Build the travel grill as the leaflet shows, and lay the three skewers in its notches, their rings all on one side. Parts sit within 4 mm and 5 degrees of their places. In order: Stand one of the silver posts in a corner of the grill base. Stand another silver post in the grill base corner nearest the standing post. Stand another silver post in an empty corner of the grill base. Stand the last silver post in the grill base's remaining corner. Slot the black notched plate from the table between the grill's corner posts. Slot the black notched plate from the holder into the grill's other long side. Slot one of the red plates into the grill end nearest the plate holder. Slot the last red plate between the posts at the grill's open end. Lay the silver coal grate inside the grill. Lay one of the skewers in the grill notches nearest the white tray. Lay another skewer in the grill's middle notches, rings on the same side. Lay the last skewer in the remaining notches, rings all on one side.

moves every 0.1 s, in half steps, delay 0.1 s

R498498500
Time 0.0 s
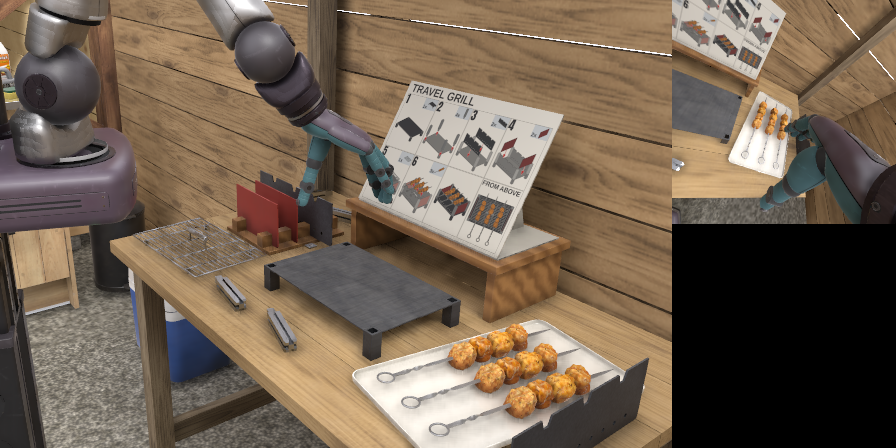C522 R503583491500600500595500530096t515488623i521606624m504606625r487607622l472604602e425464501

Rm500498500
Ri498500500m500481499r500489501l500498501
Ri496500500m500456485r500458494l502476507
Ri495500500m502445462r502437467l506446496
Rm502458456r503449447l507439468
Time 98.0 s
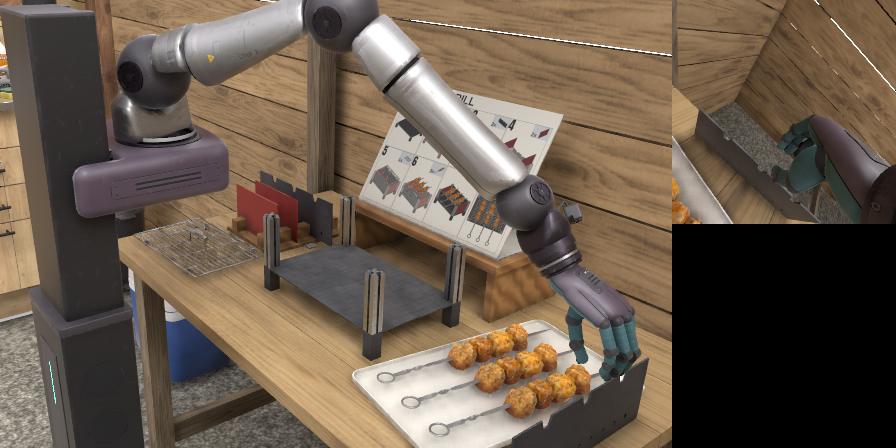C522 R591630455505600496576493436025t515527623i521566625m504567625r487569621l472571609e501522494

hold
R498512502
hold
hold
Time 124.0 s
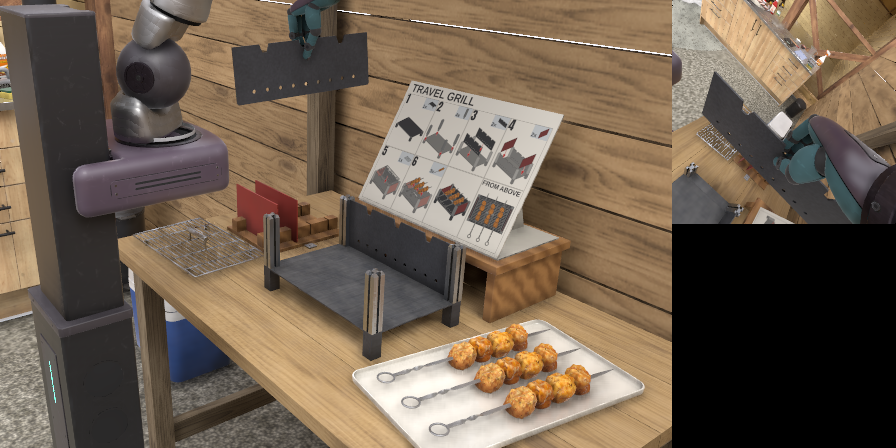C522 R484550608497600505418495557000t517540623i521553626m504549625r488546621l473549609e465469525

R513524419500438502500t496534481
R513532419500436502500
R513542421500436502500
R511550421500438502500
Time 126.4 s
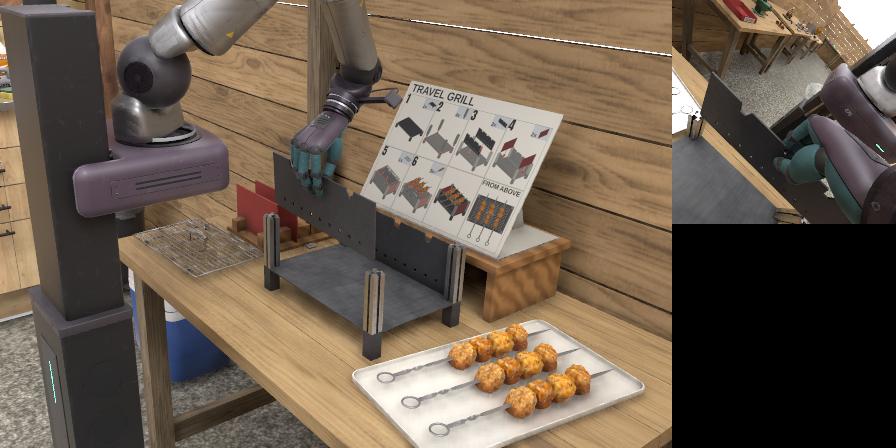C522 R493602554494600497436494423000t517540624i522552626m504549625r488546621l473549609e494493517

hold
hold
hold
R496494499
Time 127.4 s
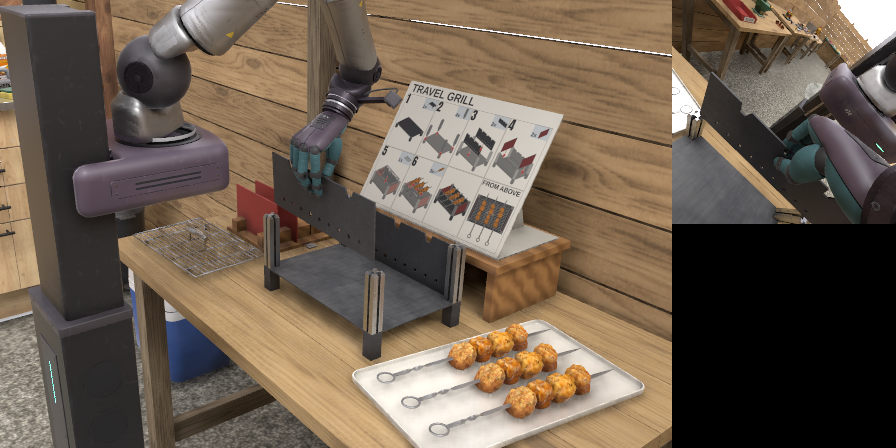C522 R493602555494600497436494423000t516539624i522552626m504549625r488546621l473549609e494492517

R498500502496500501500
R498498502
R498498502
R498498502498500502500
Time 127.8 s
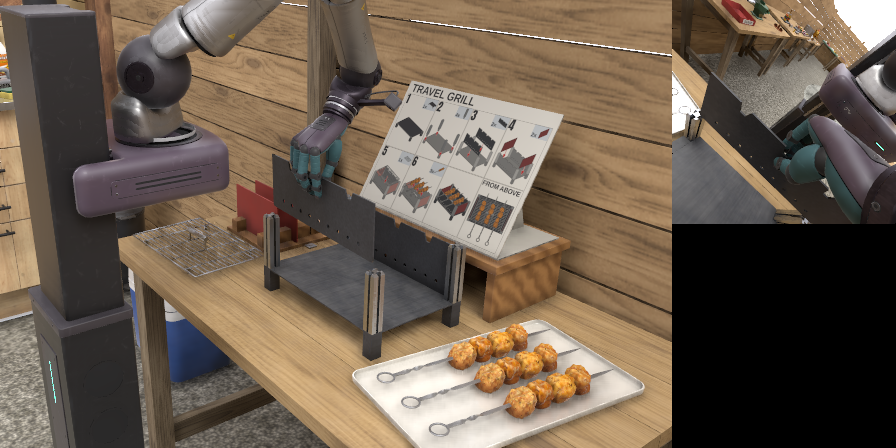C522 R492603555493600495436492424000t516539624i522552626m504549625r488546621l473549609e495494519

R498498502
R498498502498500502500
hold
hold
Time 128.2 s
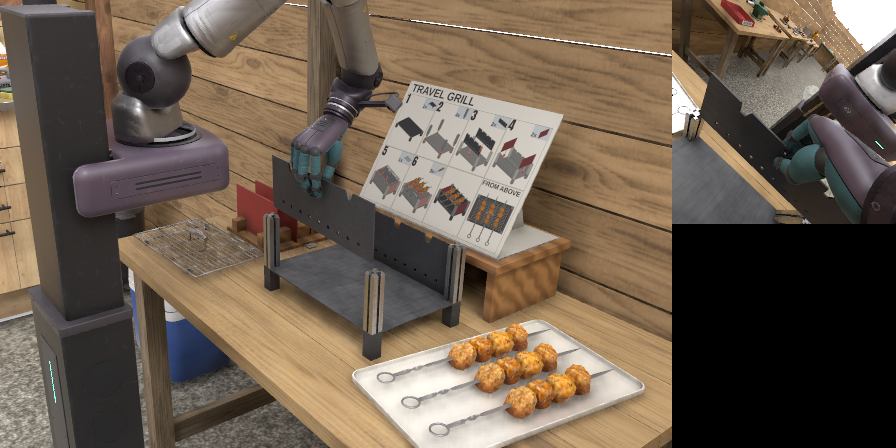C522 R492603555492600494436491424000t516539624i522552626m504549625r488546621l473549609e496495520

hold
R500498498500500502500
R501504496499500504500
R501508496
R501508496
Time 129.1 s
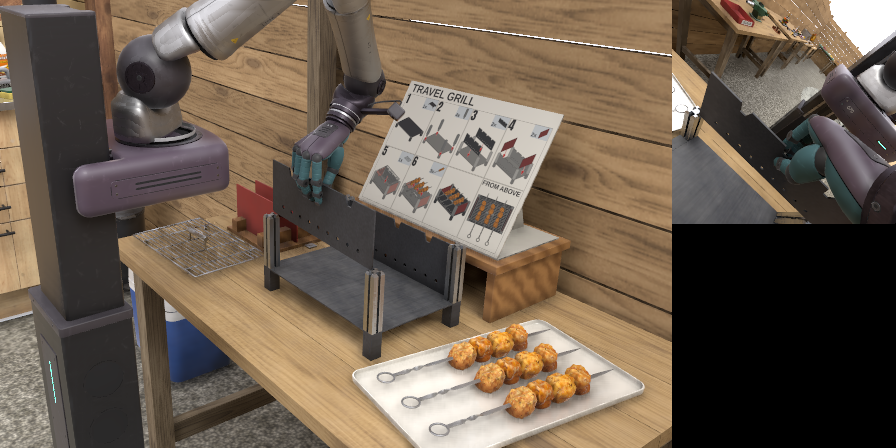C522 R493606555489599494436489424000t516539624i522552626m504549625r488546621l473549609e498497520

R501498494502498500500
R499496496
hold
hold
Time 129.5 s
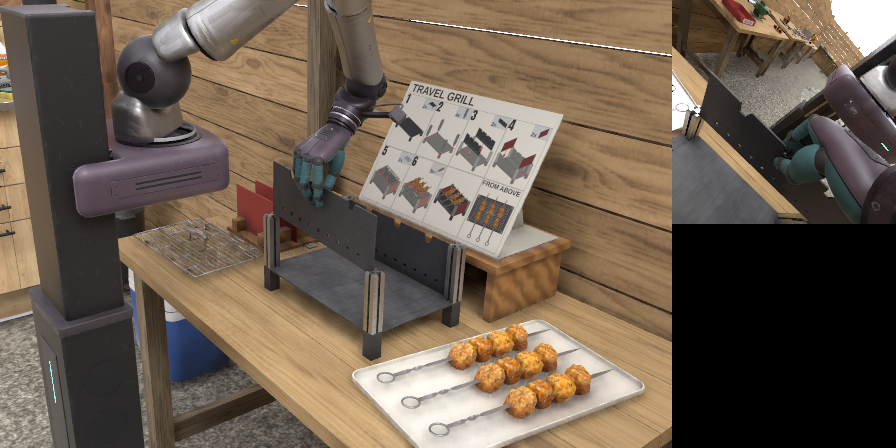C522 R493607554489599495437489423000t516539624i522552626m504549625r488546621l473549609e498498519

R496496497
R496500497
hold
R496502499498498498500
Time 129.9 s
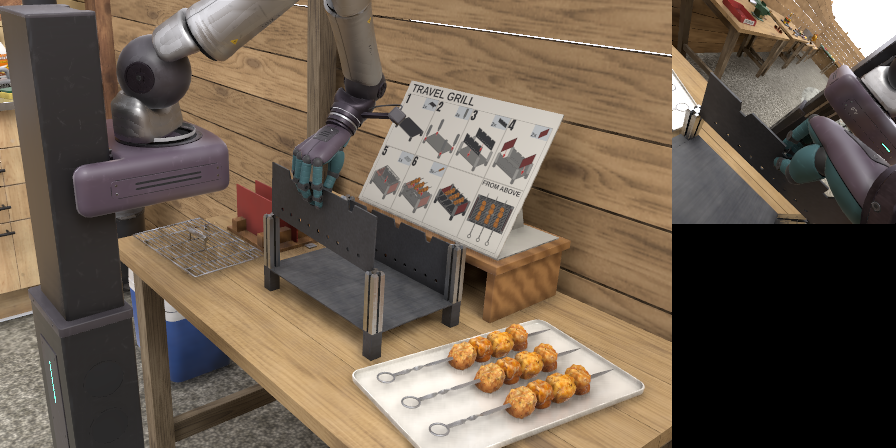C522 R493608554489599495437489423000t516539624i522552626m504549625r488546621l473549609e498498519

R496502501
R496504501496500497500t493534481i497475487
R496508501496500497500
R495510503496500497500
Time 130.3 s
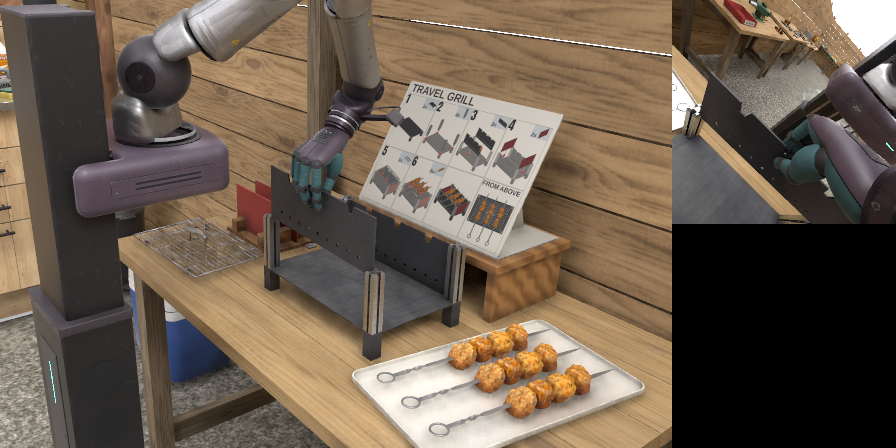C522 R492609554490599494437489423000t516539624i521552626m504549625r488546621l473549609e499499520

hold
R496502501
hold
hold
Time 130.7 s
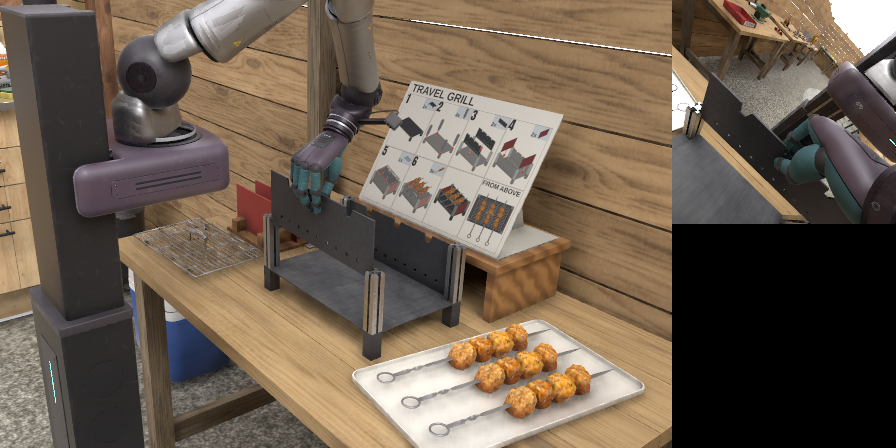C522 R492611554491599492437488423000t516539624i521552626m504549625r488546621l473549609e500500522

hold
R498514500
R498534500
R498554500498500500500
R498562500
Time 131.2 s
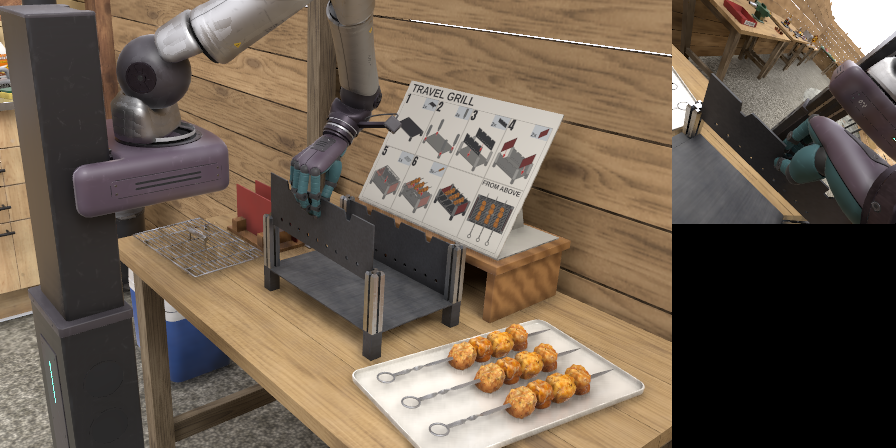C522 R492615554491599492437488423000t516539624i521552626m504549625r488546621l473549609e502504523

R498566500
R496568499498500498500
R498566500
R496560499e522552517
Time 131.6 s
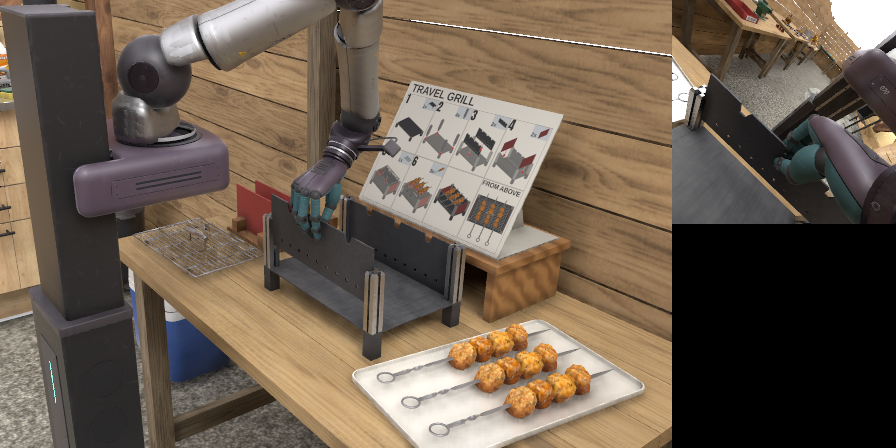C522 R492625554491599491437487423000t516539624i521552626m504549625r488546621l473549609e506510526

R498548500498500500500e518548513
R498536500i498475486r500498499
R498520498
hold
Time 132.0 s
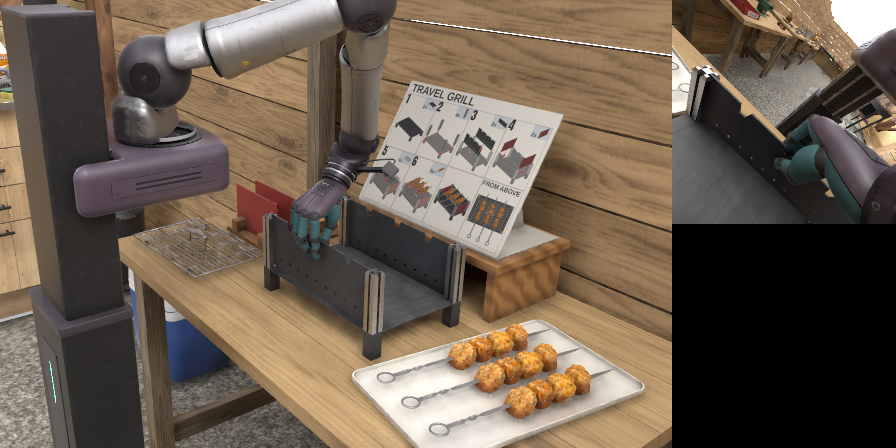C522 R492635554491599490437487423000t515539624i521552626m504549625r488546621l473549609e510519529

hold
hold
R498496500
hold
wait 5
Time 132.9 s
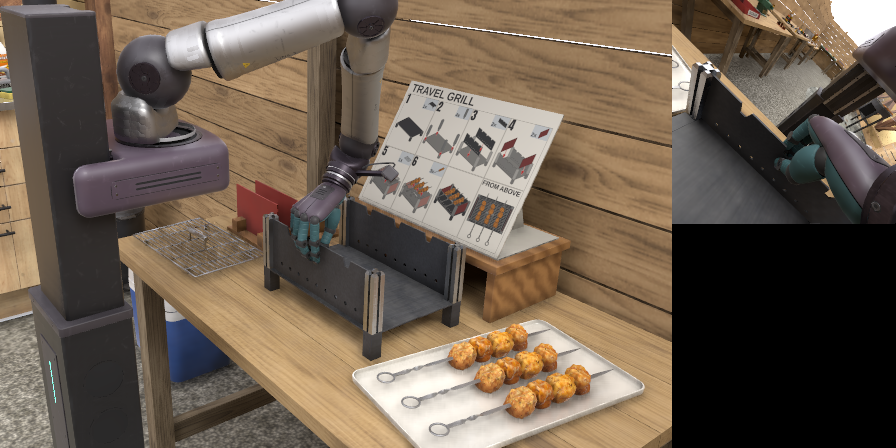C522 R492636554491599490437487423000t515539624i521552626m503549625r488547622l473549609e510519529

hold
R498500498t496525488i499482491m501492496r501499500
Rt498508497i500495498m500498499r500499500
Rt500499500i500501500m500501500r500501500l500501500
R498500500t500497500i500503500m500504500r499504500l500504500
Rt499495500i500507500m500507500r500505500l499506500
Rt499485500i500516500m500516500r500518500l500521500
Ri500514500m501513500l500518500
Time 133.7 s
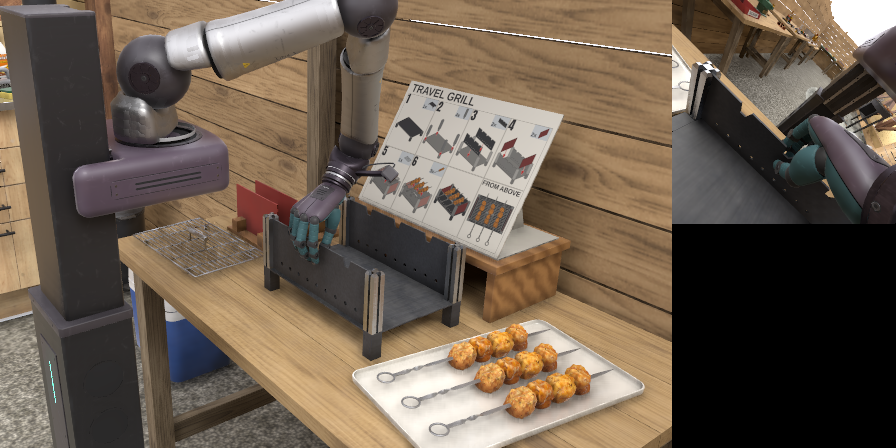C522 R492636554491599490437487423007t515534624i521557626m503554625r487551622l472553609e510519529

Rt500493500m501511500r501511500
Ri500502499r500507500l500505500
Rt500502500l500502500
hold
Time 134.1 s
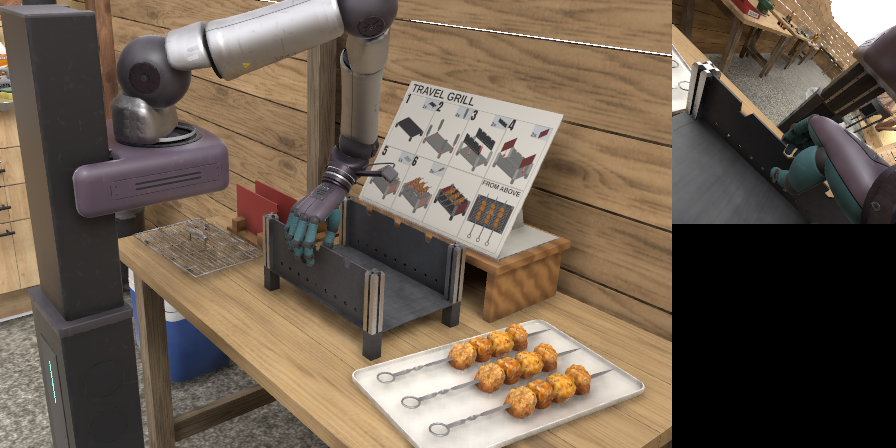C522 R492636554491599490437487423029t515525624i521568625m504568625r487567622l472571609e510520529

hold
R498498498r500501500
hold
R498490498
R498464500
R495434503
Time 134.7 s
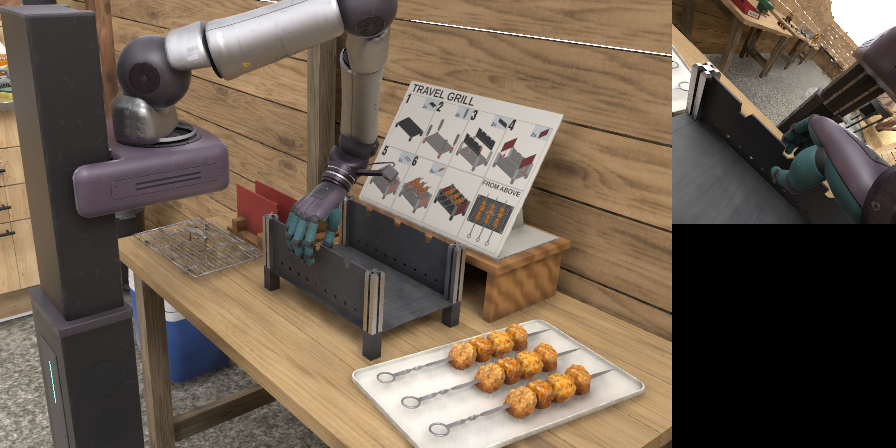C522 R492634554491599490437487423028t515525624i521568625m504568625r487569622l472571609e509518529

R489410523498498500500
R477404547496496499500
R465418580494492499500
R456436603492490499500
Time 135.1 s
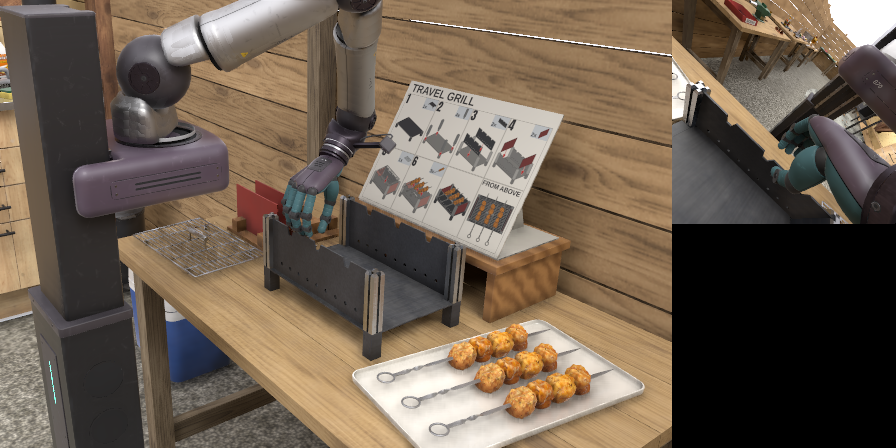C522 R490621559492599489438486423028t515525624i521568625m504568625r487569622l472571609e506510529

R450452618492490499500e495504596
R447462626494492497500e494514602
R444470628494494497500
R442476627496496497500
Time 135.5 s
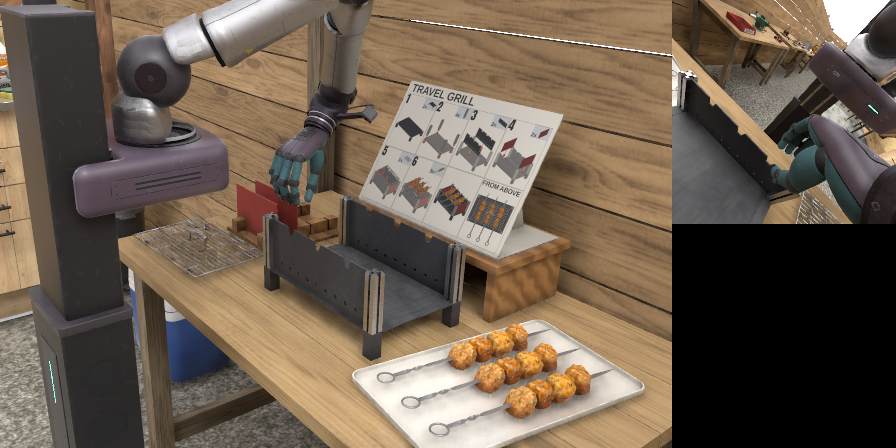C522 R482612581494598484443483420028t515525624i521568625m504568625r487569622l472571609e504509548

R442482629498498498500
R444488630
R444496630500502498500
R444502628502504498500
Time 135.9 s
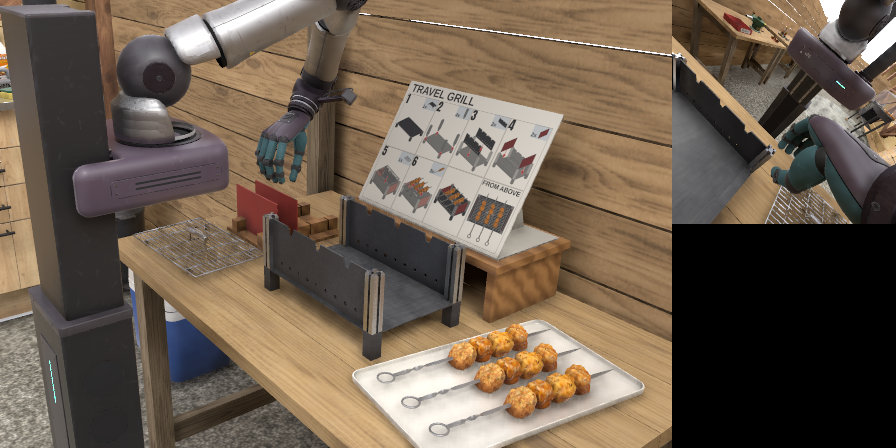C522 R474610600495598482443483420028t515525624i521568625m504568625r487569622l472571609e502512562

R444510628505504497500
R445514626506506497500
R447522624508506499500
R447526622510508499500
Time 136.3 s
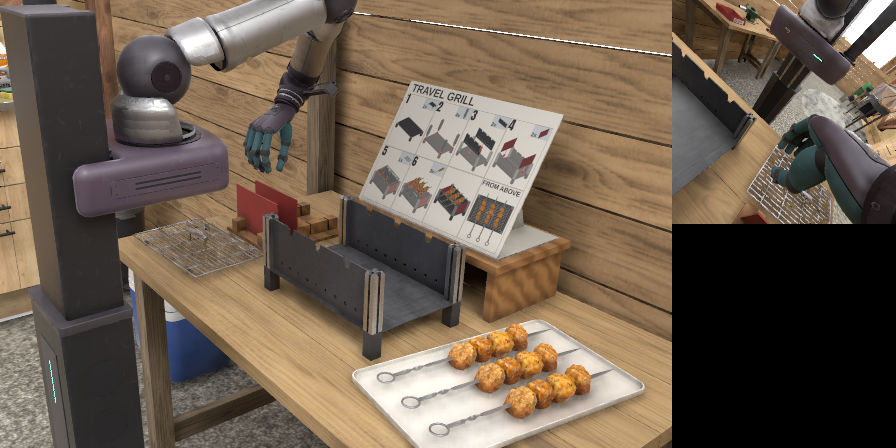C522 R465612622496599484441485421028t515525624i521568625m504568625r487569622l472571609e496519579

R450530618512508500500
R453532611512508500500e452560572
R459538597512506500500e455560561
R465542580512506500500
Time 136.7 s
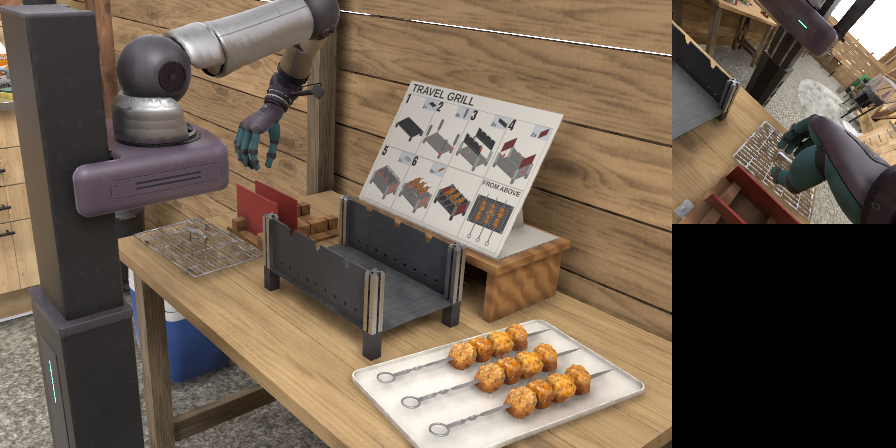C522 R456618644496599490437490423028t515525624i521568625m504568625r487569622l472571609e486531595

R479550552510504499500
R488554529
R497550510
R498540502
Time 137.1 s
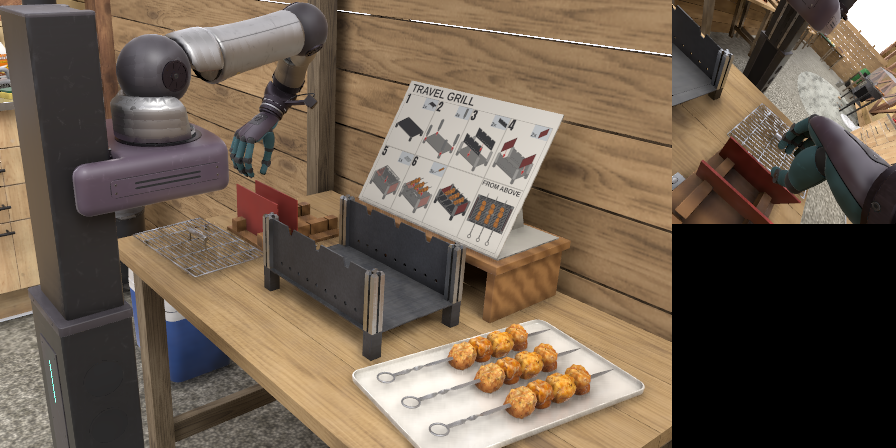C522 R454627651496600494435493424028t515525624i521568625m504568625r487569622l472571609e482538600

hold
hold
R501502496
hold
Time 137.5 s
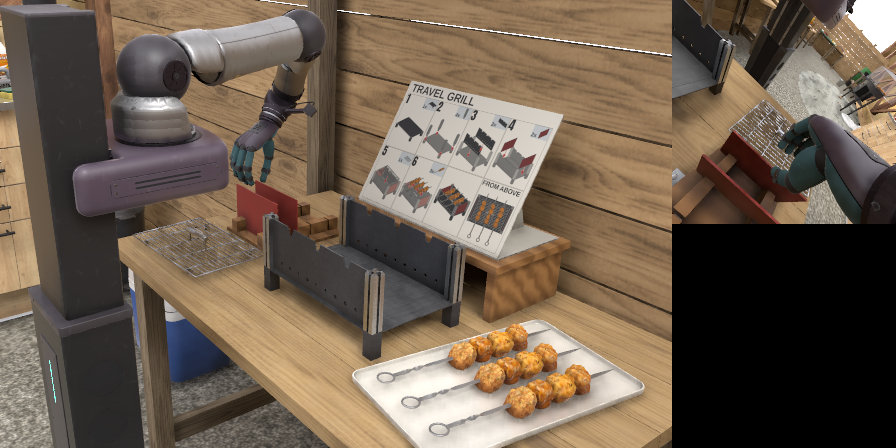C522 R453630651496600495435493424028t515525624i521568625m504568625r487569622l472571609e482540600

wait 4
R501498496
hold
hold
hold
R494524501
R489550505500498500500
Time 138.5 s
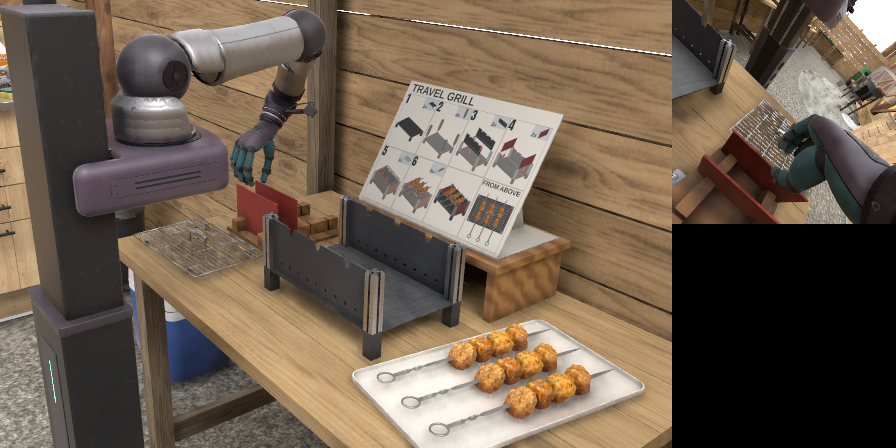C522 R454630651496600495435493424028t515525624i521568625m504568625r487569622l472571609e482540600

R489566505
R494564503
R498554500
R499542496
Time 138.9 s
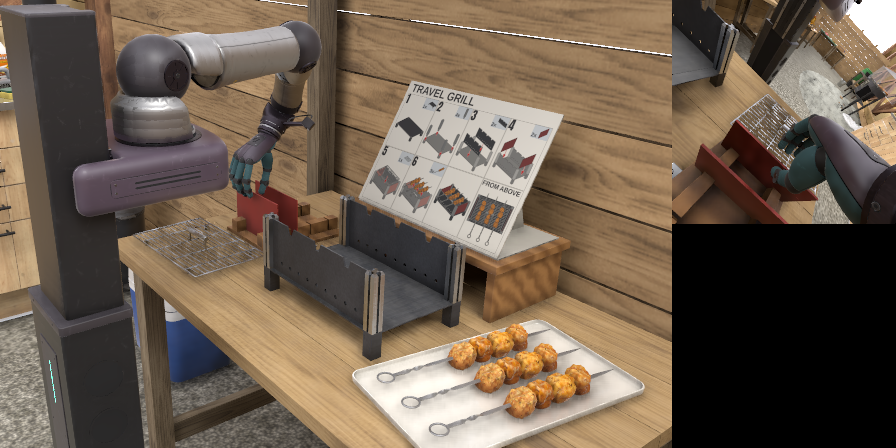C522 R452640652496600494436493423028t515525624i521568625m504568625r487569622l472571609e479548603

R499524496
hold
R500502498
hold
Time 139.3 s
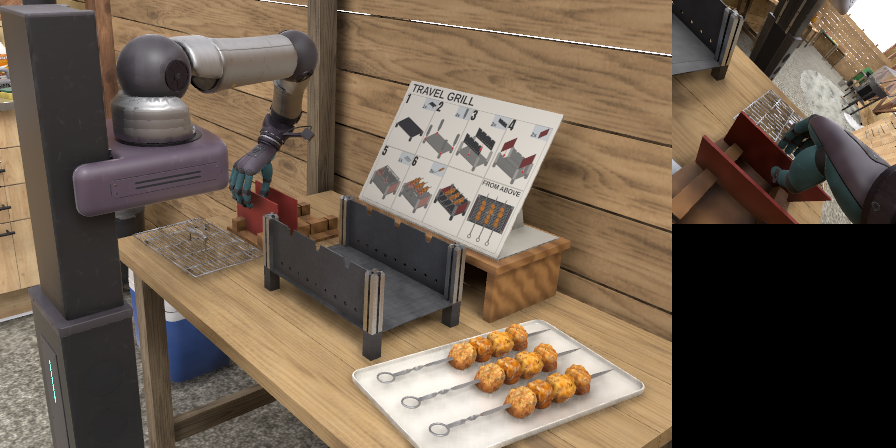C522 R452644652496600494436493423028t515525624i521568625m504568625r487569622l472571609e478550604

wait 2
Rt500504500i500497500m500495500r500495500l500495500
R500500498
Rt500504500r500495500l500495500
Rt500504500i500497500m500495500r500495500l500495500
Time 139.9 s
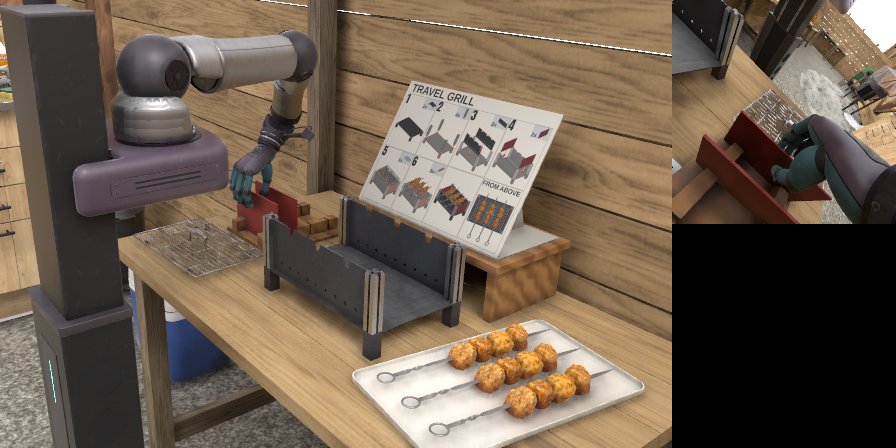C522 R452645652496600495436493423022t515528624i521566625m504564625r487565622l472567609e478550604

R501500496r500495500l500495500
Rt500503500i500497500m500495500r500495500l500495500
R501502496t500504500i500497500m500495500r500495500l500495500
Rt500504500m500495500r500495500l500495500
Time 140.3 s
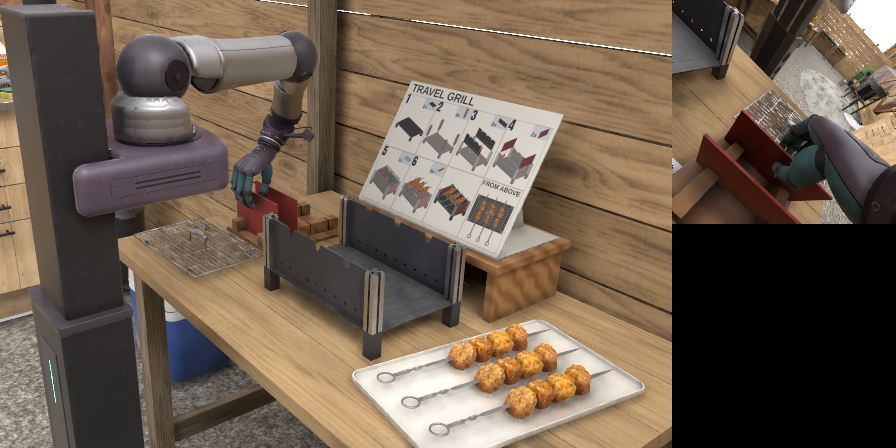C522 R452645652496600495436493423014t515532624i521563625m504559625r487559622l472561609e478551604

R498502498t500504500i500497500m500495500r500495500l501495500
Rt500504500i500497501m500495500r500495500l501495500
Rt500504500i500497501m500496500r500496500
R500500498t500499500i500496500
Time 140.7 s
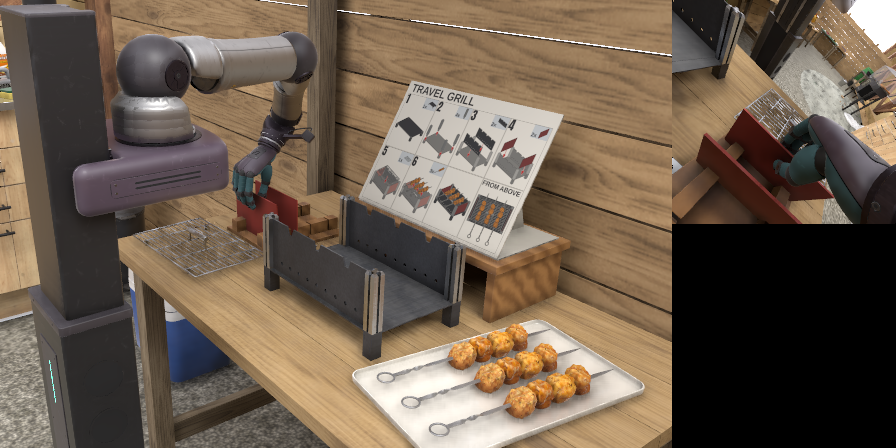C522 R452646652496600495436493423005t515536624i521559626m504552625r487553622l473555609e478551604

Ri500494500l500499500
Ri500494500
Ri500494500
Rt501515495i500493497m500496498
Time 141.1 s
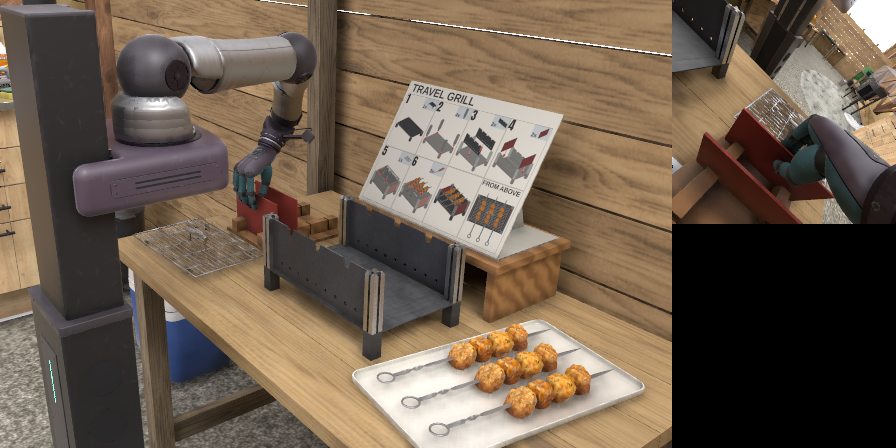C522 R452646652496600494436493423002t515535624i521554626m504551625r487551622l473553609e478551604

Rt503530488i499486493m501492496r500496500l500496500
Rt505540479i499481489m501489494
Rt504536480
Rt504534481i499478488m500487493
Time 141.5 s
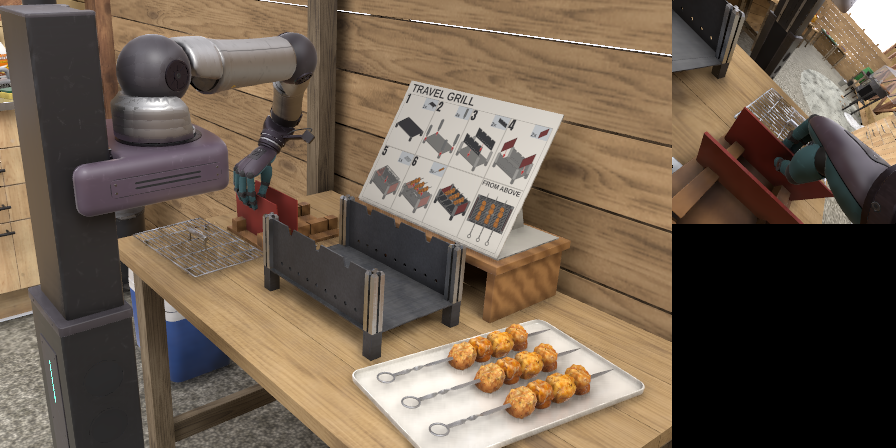C522 R452646652496600494436493423000t516540623i520553625m505550625r487548622l472550609e478551604

R499496496r502494497
hold
hold
hold
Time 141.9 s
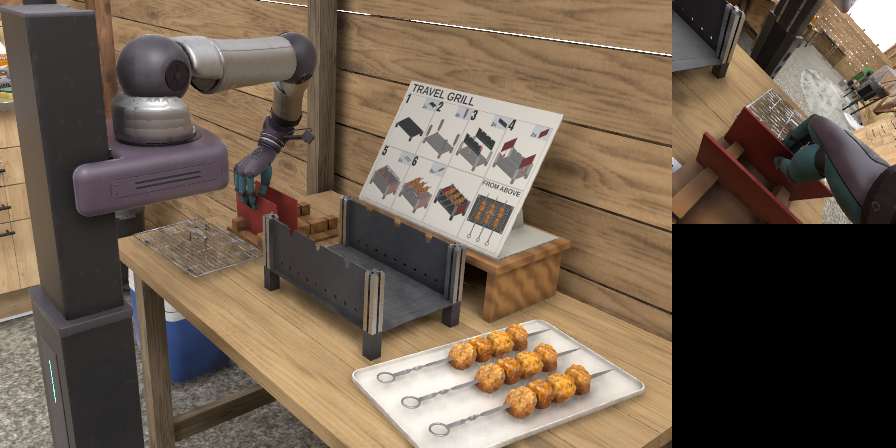C522 R452646652496600495436493423000t517540623i521553625m505550625r488547622l473549609e478551604

hold
hold
R501494496
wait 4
R498462498
R498426498502502500500
R499386496
R501366494502504502500e528418472
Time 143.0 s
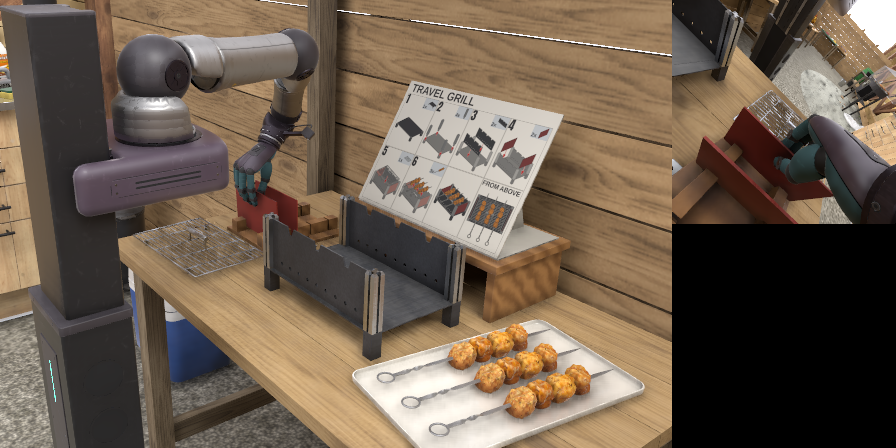C522 R452639652496600495436493423000t517540624i521553625m504550625r488547622l473549609e480544602

R506362487500508502500
R511370481500514500500t502534481i498478489r500498499
R516380474500520500500
R518384468500526500500
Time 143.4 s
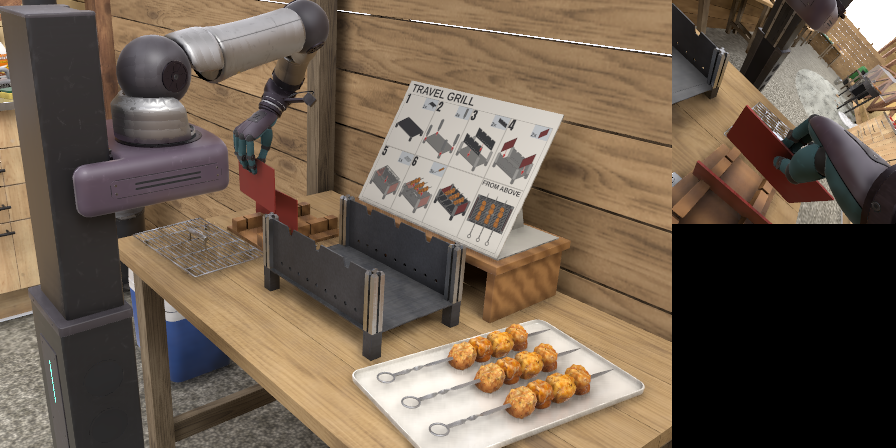C522 R453618651495600496432494427000t517540623i521553625m504549625r488546621l473549609e486530595

R524380459500532500500m501487492
R529372451502540500500
R534368444502546500500
R539372437502552502500e538410382
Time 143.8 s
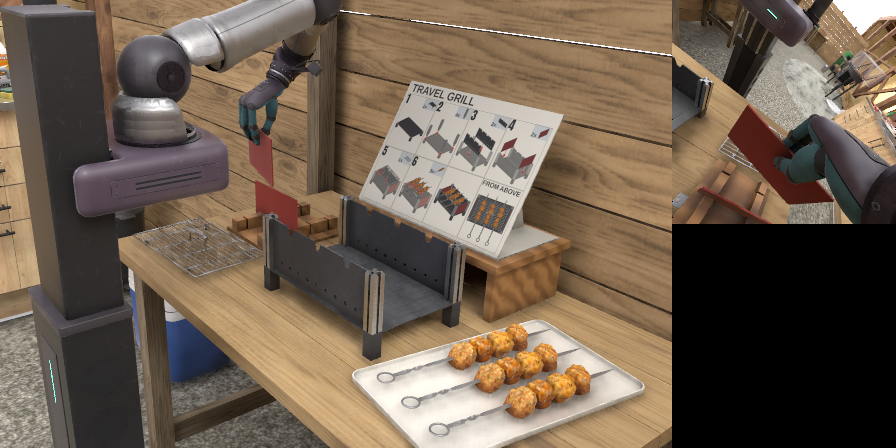C522 R457599645495600498419494441000t517541623i520554625m503549625r488545621l473549609e492515581

R544384431502556502500
R546400430502560500500
R546424426502562500500t501534481i499477488
R544448425502562500500
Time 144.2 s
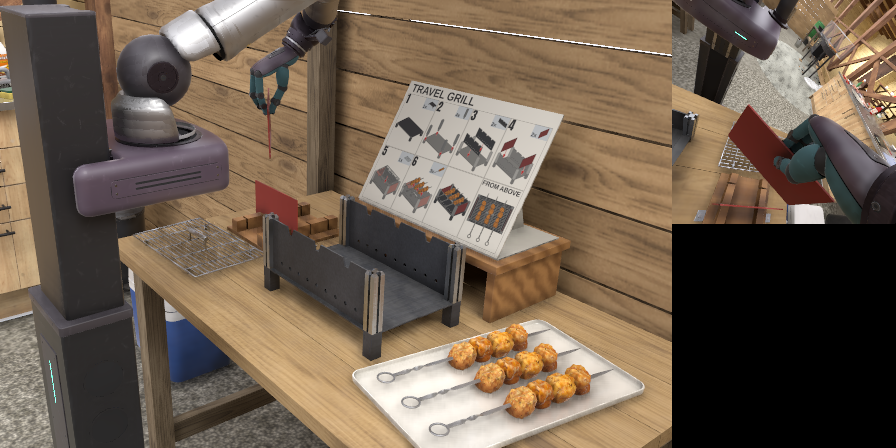C522 R465580634494600501405495470000t517541623i520554625m503549625r488545621l473549609e496500559

R546476426502564502500
R546498426502564502500
R548520426502564500500
R546534426502562500500
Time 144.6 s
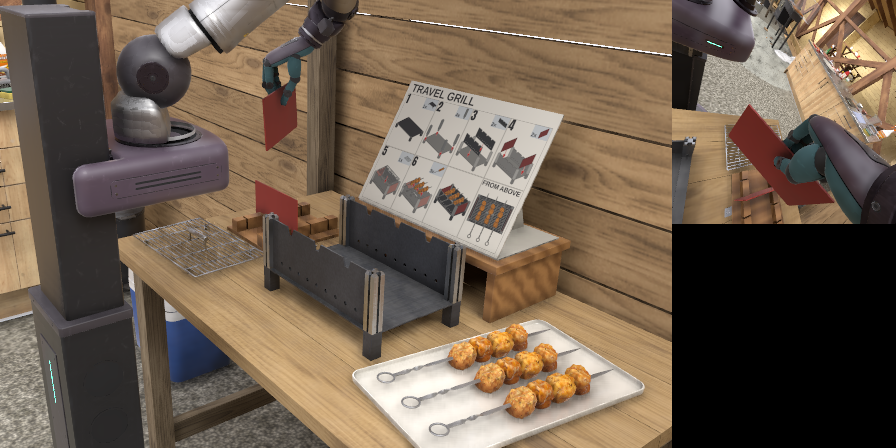C522 R471577624494600504400494501000t517541623i520554625m503549625r488545621l473549609e496494544

R546546428502562500500
R544552429502560500500
R541554435502556500500t500533481m502487491
R536552440502552500500
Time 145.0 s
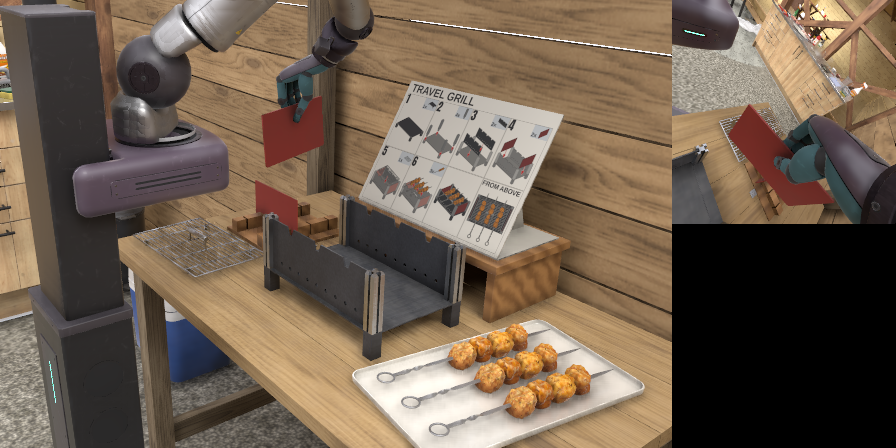C522 R480585611496600507408494539000t517541623i520554625m503549625r488545621l473549609e493490524

R531552450500544500500
R524550459500534500500
R516548472500524500500
R509544481500514498500
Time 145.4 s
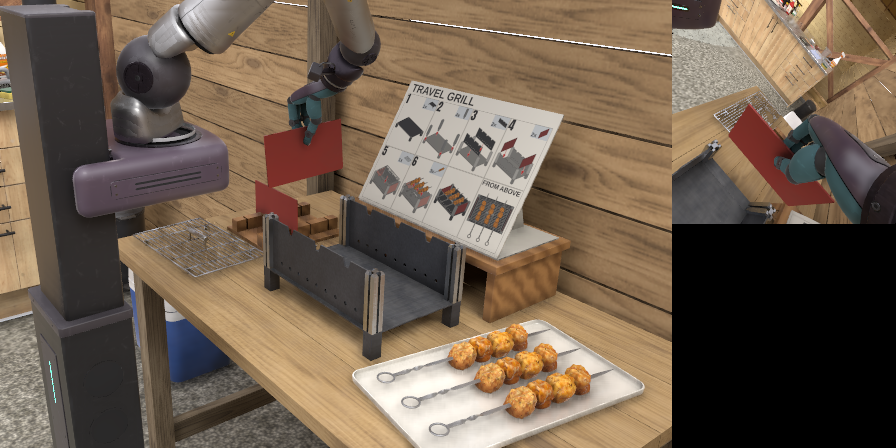C522 R485593604497600508420493559000t517541623i520554625m504549624r488545621l473549609e493491517

R503534490500508498500
R499524494
R498512498
hold
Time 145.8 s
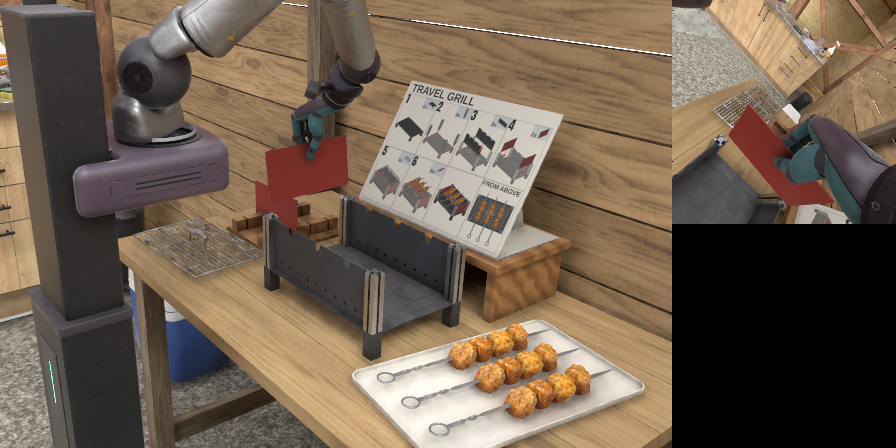C522 R486600601499600508424494564000t517541623i520554625m504549624r488545621l473549609e495495516

hold
hold
Rt499533482i499477488r500499500
hold
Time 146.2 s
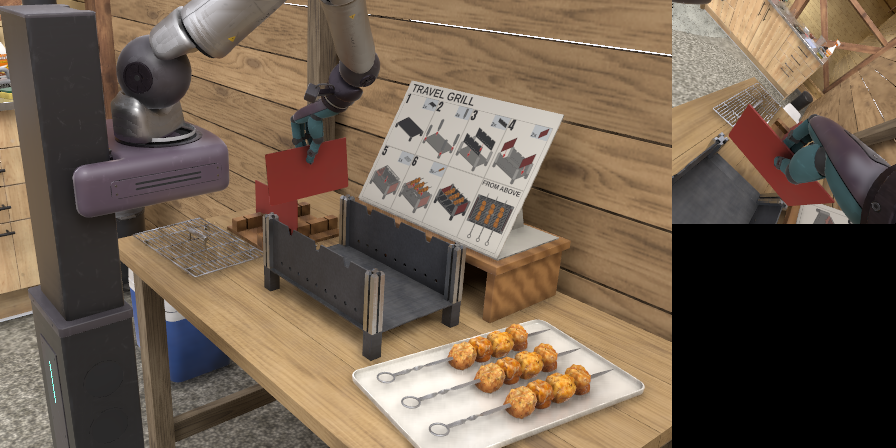C522 R486601602499600508424494564000t517541623i520554625m504549624r488545621l473549609e495495516

R498496500
R498498502
hold
hold
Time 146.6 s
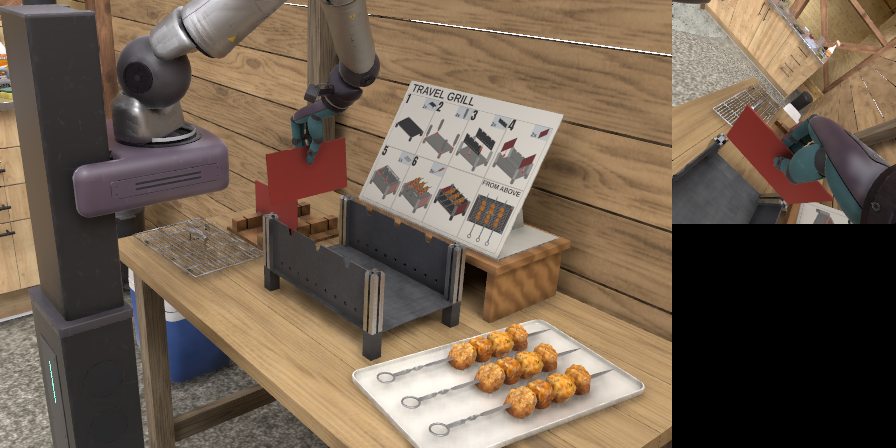C522 R486601602499600508424494564000t517540623i521554625m504549624r487546621l473549609e495495516

hold
R500498498
R503500496502498502500
R506504497
R509506495504498503500
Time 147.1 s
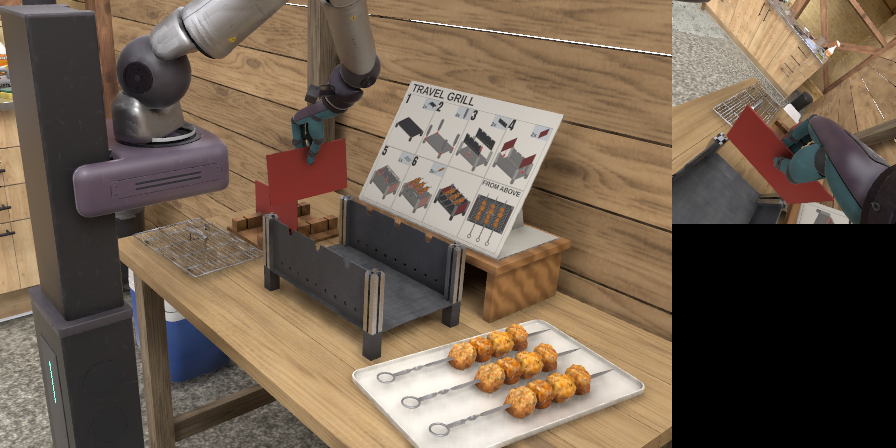C522 R486602602498600508423493564000t517540623i521554625m504549624r487546621l473549609e496495516

R509506495
R506504497502498502500
hold
hold
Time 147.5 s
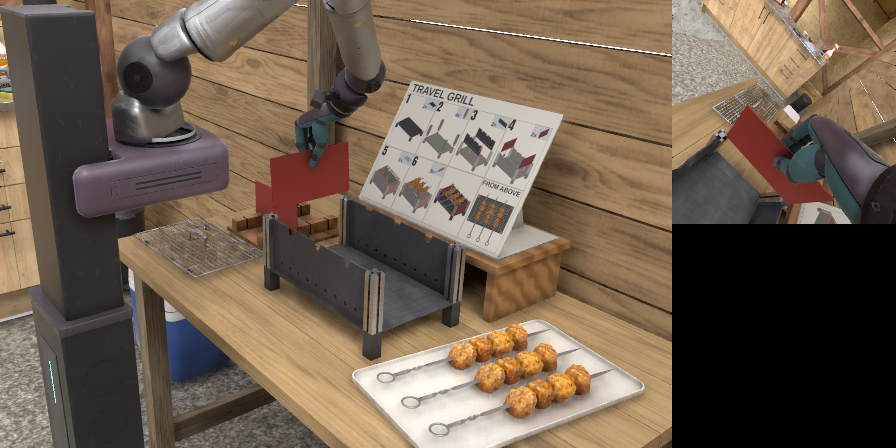C522 R488603601497599510423491563000t517540623i521554625m504549624r487546621l473549609e498498515

Rt498533482i498478489m501486491
hold
hold
R498500498
R499504496
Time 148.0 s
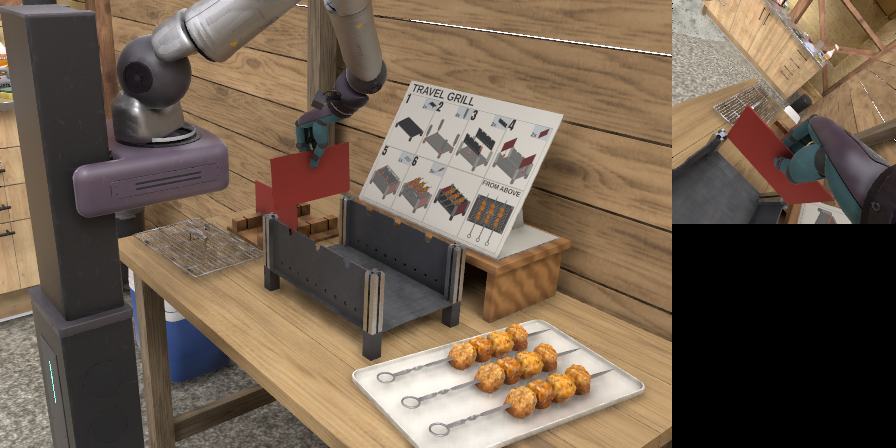C522 R488603602496599510423491563000t516540623i521554625m504549624r487546621l473549609e498499516

R497508495500500498500
R497508495
R494508497503500496500
R494508497
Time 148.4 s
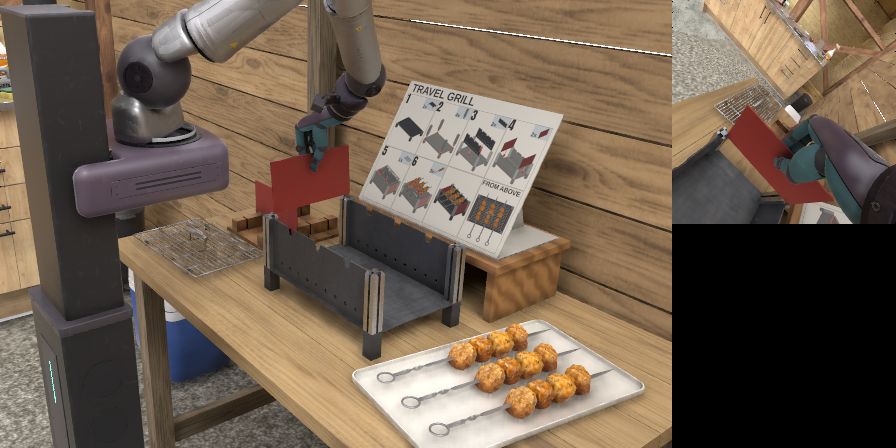C522 R488605601497599510423492563000t516540623i521554625m504549624r487546621l473549609e498499516

R493506495503498496500
R491504495503496496500
R490500499502494498500
R492498503502492498500
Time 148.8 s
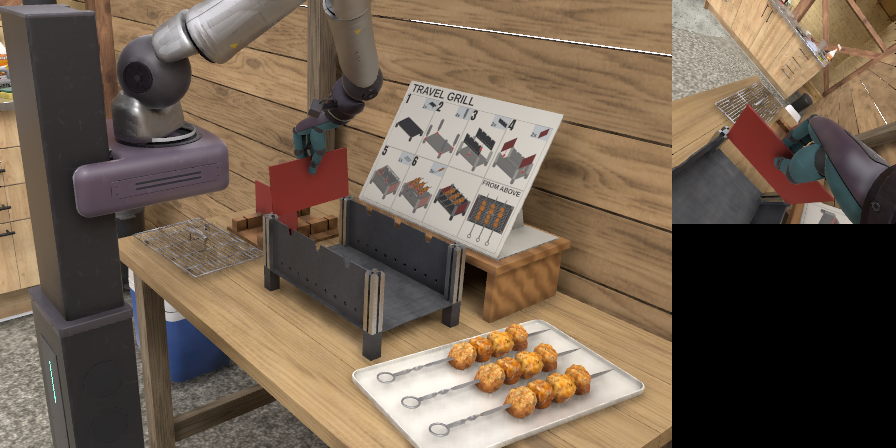C522 R487607601499599511422492562000t516540623i521554625m504549624r487546621l473549609e498500515

R494496503500492500500
R494496503500492500500
Rt497533482m501485490r501498499
hold
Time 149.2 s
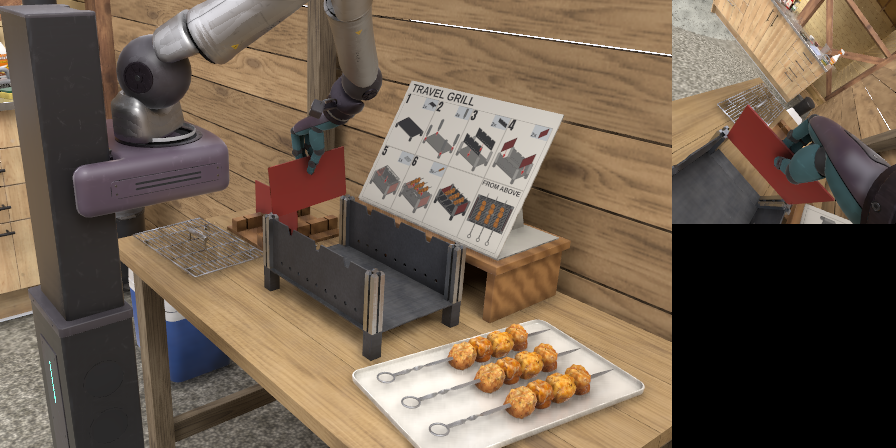C522 R486607601499599512419492558000t516540623i521554625m504549624r487546621l473549609e499500516

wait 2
R498498500
R500500500498498502500
R500502500497498504500
R500502502495500503500
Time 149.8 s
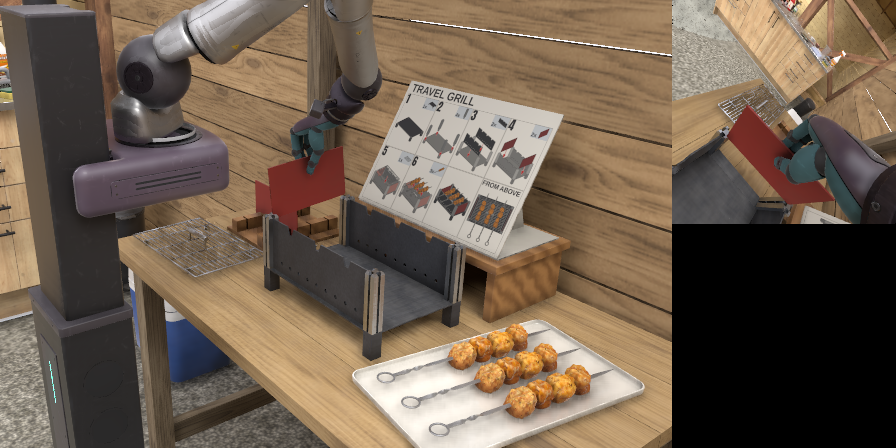C522 R486607602498599511419492558000t516540623i521554625m505549624r488546621l473549609e499501517

R502504502495500503500
R502506502495500505500
R504510503495500505500
R504512503495500505500
